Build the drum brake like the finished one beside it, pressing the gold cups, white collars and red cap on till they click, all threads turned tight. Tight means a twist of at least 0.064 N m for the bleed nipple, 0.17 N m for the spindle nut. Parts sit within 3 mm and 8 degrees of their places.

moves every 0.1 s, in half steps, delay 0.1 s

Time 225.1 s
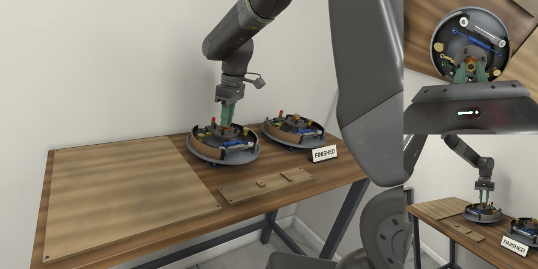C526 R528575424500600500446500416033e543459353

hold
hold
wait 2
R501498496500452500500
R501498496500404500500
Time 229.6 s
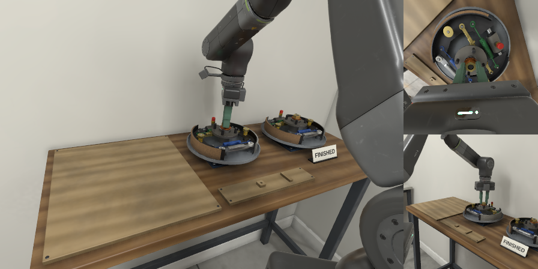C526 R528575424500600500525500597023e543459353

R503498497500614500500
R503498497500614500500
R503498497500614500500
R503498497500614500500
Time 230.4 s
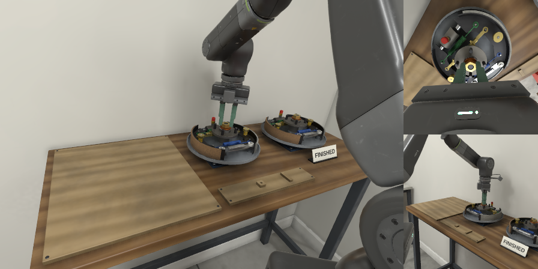C526 R528575424500600500591500458023e543460353

R501498496500614500500
R501498496500614500500
R501498496500614500500
R501498496500614500500
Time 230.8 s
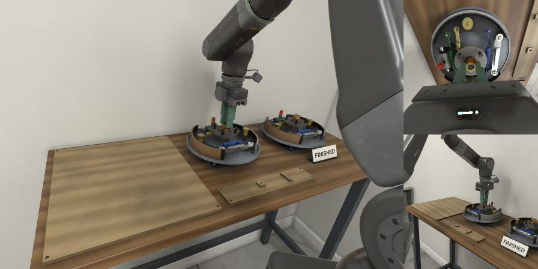C526 R528575424500600500516500401023e543460353

R500498498500614500500
R500498498502606500510
R500498498502566500500
R500498498500524500500
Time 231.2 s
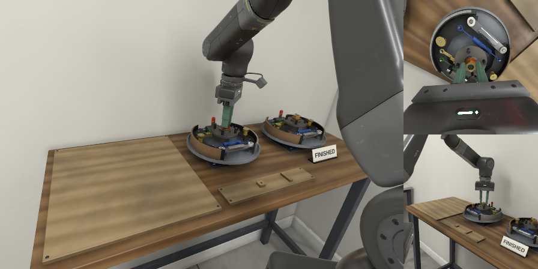C526 R528576424500600500450500414023e543459353

hold
hold
hold
hold
hold
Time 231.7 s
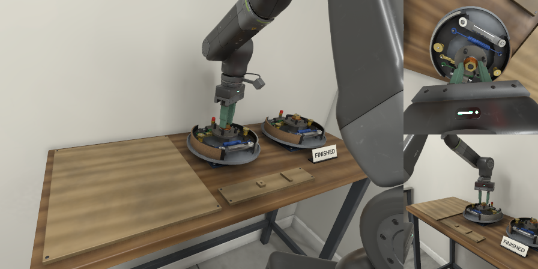C526 R528575424500600500446500416033e543460353

R502498498500452500500
R502498498500402500500
R500498498500386500500
R501498496500386500500
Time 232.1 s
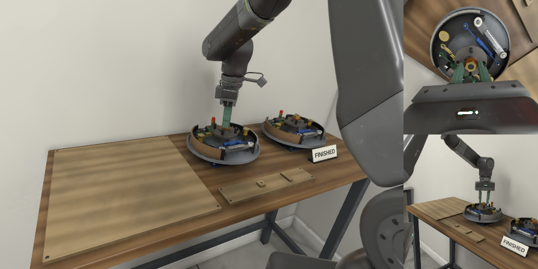C526 R528575424500600500501500400033e542460353

R503498497500386500500
R502498498500386500500
R502498498500386500500
R500498498500386500500
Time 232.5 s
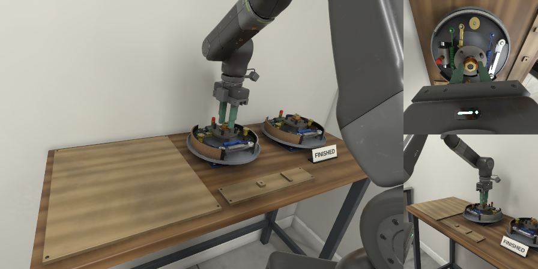C526 R528575424501600500583500445033e543459353

R500498498500386500500
R500498498500386500500
R502498498500386500500
R502498498500386500500
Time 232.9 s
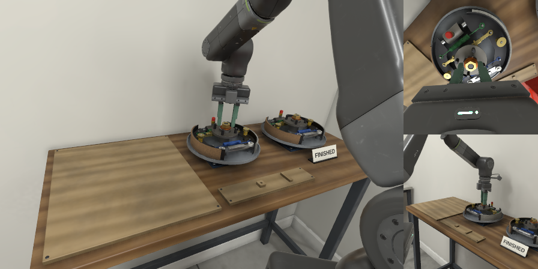C526 R528575424500600500598500518033e543459353

R502498498500386500500
R500498498500386500500
R500498498500386500500
R503498497500386500500
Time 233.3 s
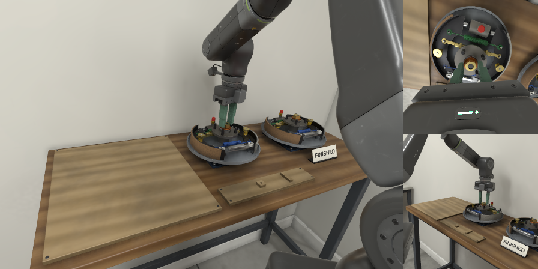C526 R528575424500600500550500587033e543459353

R503498497500386498500
R502498498500386498500
R500500498500384500500
R500500498500384500500
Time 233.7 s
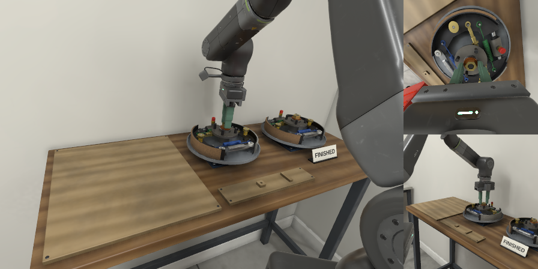C526 R528576424500600500455500589033e543460353

R502498498500386500500
R502498498500386500500
R503498497500386500500
R501498496500394500467
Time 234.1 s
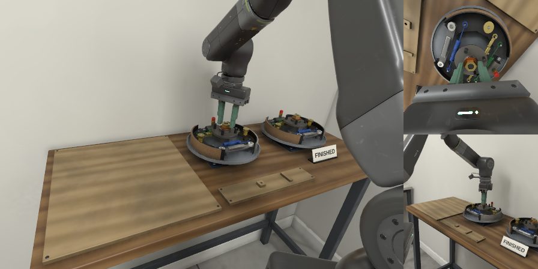C526 R528576424500600500406500534033e543460353

R500498498500434500500
hold
hold
R502498498500500500500
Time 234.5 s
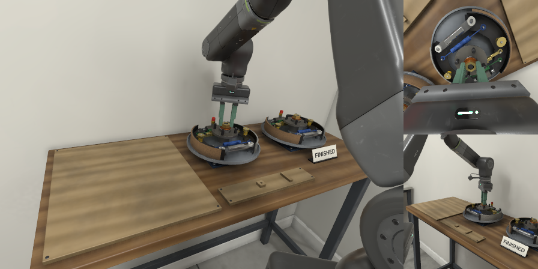C526 R528576424500600500400500505023e542460353

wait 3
R502498498500548500500
R502498498500596500500
R502498498500612500500
R502498498500614500500
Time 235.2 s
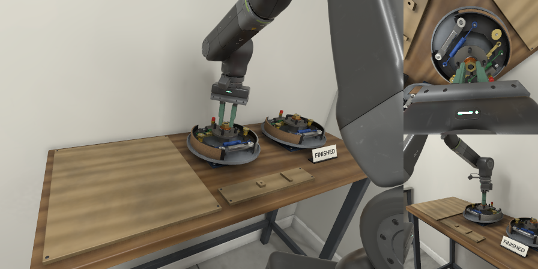C526 R528576424500600500419500558023e543460353

R502498498502614500500
R502498498502614500500
R502498498500612500500
R502498498500612500500
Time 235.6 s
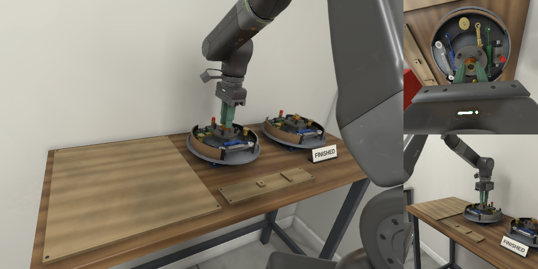C526 R528576424500600500481500598023e543460353

R503498497502614500500
R503498497502614500500
R503498497500614500500
R503498497500614500500
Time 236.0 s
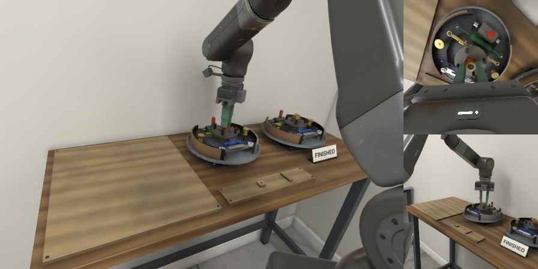C526 R528576424500600500571500571023e543460353

R503498497500612500500
R503498497500612500500
R503498497500614500500
R503498497500614500500
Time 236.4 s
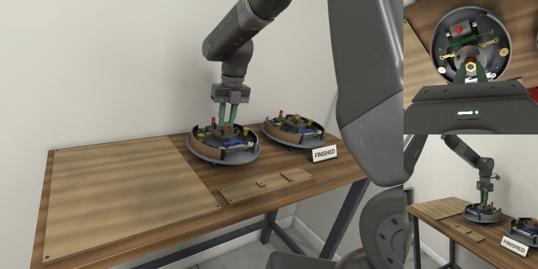C526 R528576424500600500600500504023e543460353

R503498497500614500500
R503498497500614500500
R501498496500614500500
R501498496500604500500
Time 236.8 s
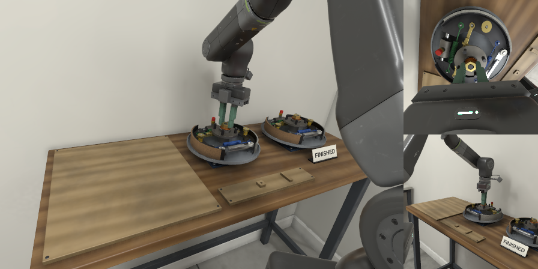C526 R528576424500600500559500419023e543460353

R501498496500564500500
R503498497500522500500
R503498497500504500500
hold
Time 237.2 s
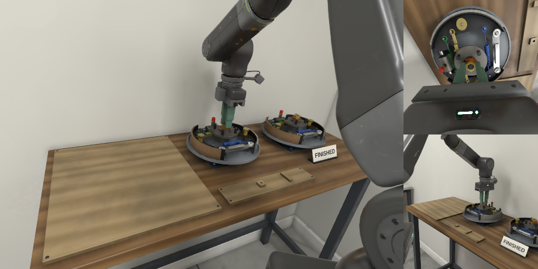C526 R528576424500600500533500406023e543460353

R501498496500502500500
R501498496500510500500
R501498496500520500500
R501498496500524500500
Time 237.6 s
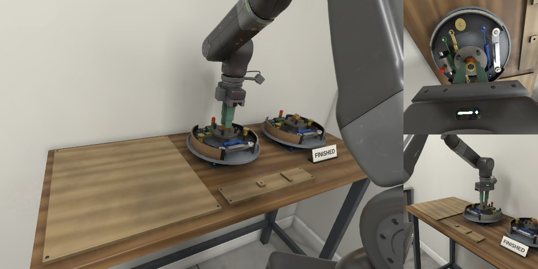C526 R528576424500600500527500404023e543460353

R501498496500526500500
R501498496500526500500
R500498498500526500500
R500498498500526500500
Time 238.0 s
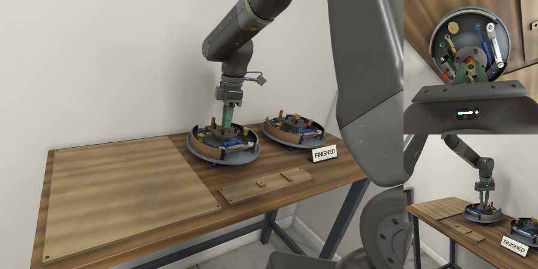C526 R528576424500600500508500400023e542460353

R500498498500526500500
R500498498500496500500
hold
hold
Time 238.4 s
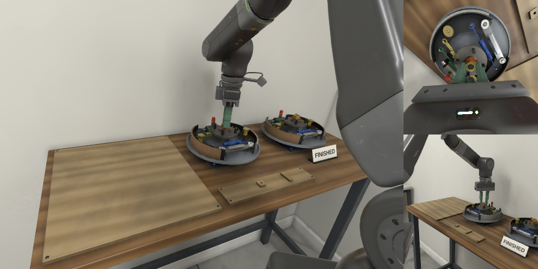C526 R528576424500600500501500400023e542460353

hold
hold
R502498498500496500510
hold
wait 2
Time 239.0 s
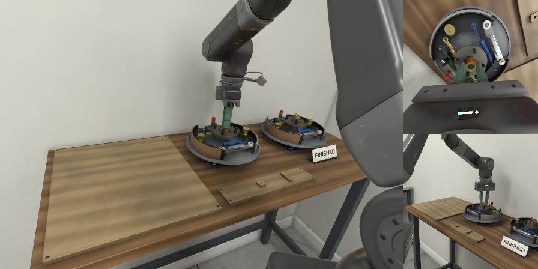C526 R528576424501600500502500400029e542460353

hold
hold
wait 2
R500490498
R503476497500496500500
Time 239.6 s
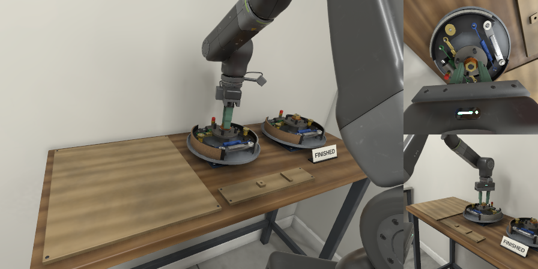C526 R528576424501600500503500400033e543460353

R506450493500490500500
R509426486500484500500
R517414469500468500500
R525414452500448502500
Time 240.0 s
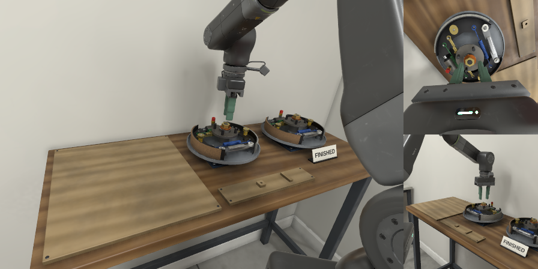C526 R529563422501600500513500401033e547453344

R532424442500434502500
R533440436500428500500
R530466441500436500500
R525488452500448500500
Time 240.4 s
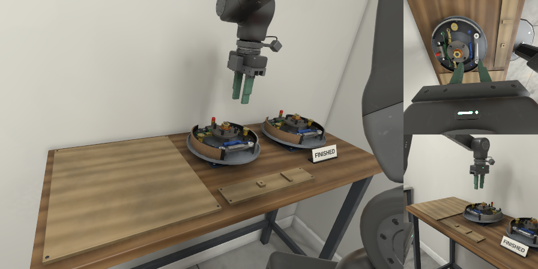C526 R536549410500600500559500419033e554444329

R517498471500466500500
R507498485500482500500
R503498495
hold
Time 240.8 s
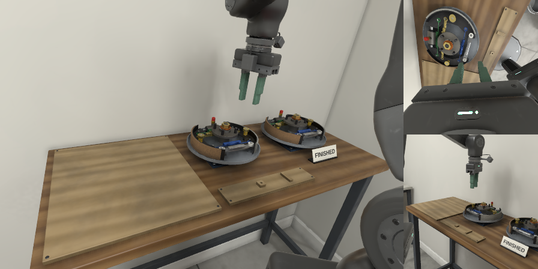C526 R539548404500600500576501435033e555443325

hold
hold
hold
hold
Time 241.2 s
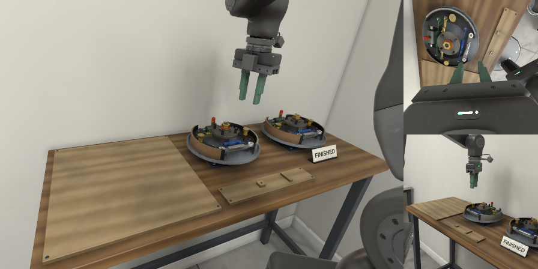C526 R539548404500600500575500434033e555443326

hold
hold
hold
hold
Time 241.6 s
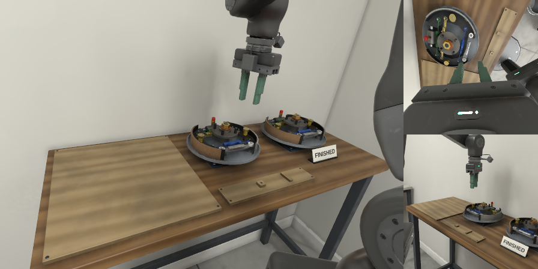C526 R539548404500600500575500434033e555443326

done
